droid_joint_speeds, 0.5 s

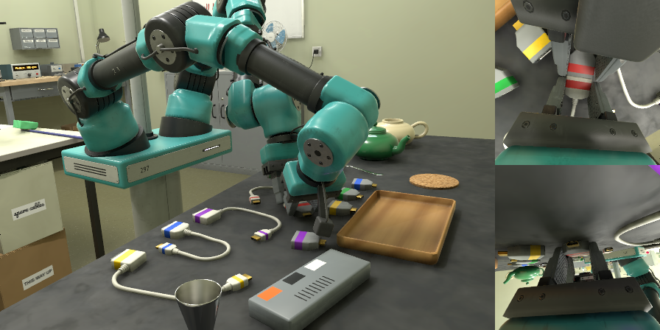R joints 5 68 49 4 94 39, 712 -266 24, -50 41 -76, -63 -77 0, 39. L joints -36 68 86 -48 19 37, 676 -236 21, 32 -26 -91, -63 -77 0, 39. Camera 1084 -925 307, -58 77 -27, 81 59 -4

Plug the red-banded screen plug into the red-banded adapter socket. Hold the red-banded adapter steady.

[0.00, 0.01, -0.03, -0.01, 0.01, 0.00, 0.69, 0.00, -0.02, 0.04, 0.02, 0.00, -0.03, 1.00]
